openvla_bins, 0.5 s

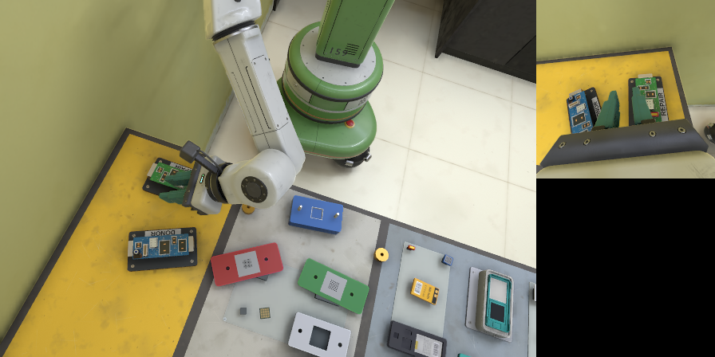R -187 21 693, -82 9 57, 19 -90 40, 25. Base. Camera 1591, 11 -39 -92

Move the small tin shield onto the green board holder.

107 195 107 134 107 81 69 128 128 128
